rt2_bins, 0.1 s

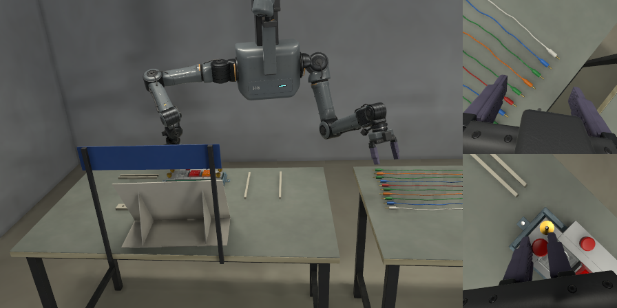R 234 -530 100, -24 -20 -95, -70 72 2, 25. L 553 435 187, 39 15 -91, 34 -94 0, 94. Base. Camera 2117 -220 958, -91 0 -40, 3 100 -7

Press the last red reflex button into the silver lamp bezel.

0 127 135 128 128 128 123 212 128 128 128 128 128 128 0 128 128 128
